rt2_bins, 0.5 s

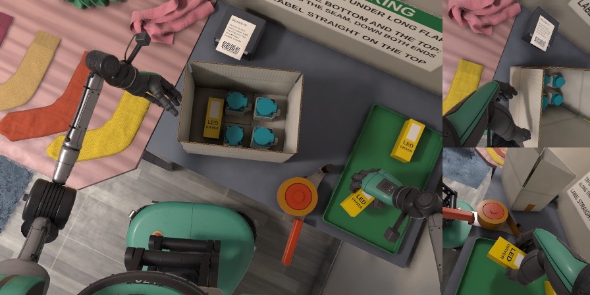R 298 -503 94, -19 -3 -98, 66 74 -15, 41, tips 16 17 124, 21 74 126, 4 74 125, -12 73 122, -28 70 109. L 492 11 175, -57 -73 -38, -53 -3 85, 80, tips 15 1 125, 21 -94 125, 4 -94 125, -13 -95 122, -27 -96 107. Base. Camera 269 -131 1199, 12 2 -99, 8 -100 -1

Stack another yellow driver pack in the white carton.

0 148 165 179 127 130 154 185 128 128 128 128 128 128 128 128 128 128 128 128 128 128 128 128 128 128 128 128 128 42 128 128 128 128 128 128 128 128 128 128 128 128 128 128 128 128 128 128
